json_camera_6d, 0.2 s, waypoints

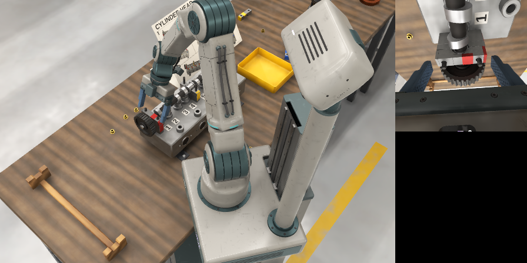R -157 -70 1450, -26 80 55, 76 52 -40, 96. Base. Camera 1312, 0 -61 -80
{"arm": {"position": [-0.157, -0.070, 1.450], "rotation": [0.599, -0.312, 0.738, 0.758, 0.519, -0.396], "gripper": 0.096}, "base": [0.000, 0.000, 0.000]}

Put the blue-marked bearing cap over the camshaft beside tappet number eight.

{"arm": {"position": [-0.147, -0.093, 1.438], "rotation": [0.676, -0.383, 0.629, 0.715, 0.548, -0.434], "gripper": 0.102}, "base": [0.000, 0.000, 0.000]}
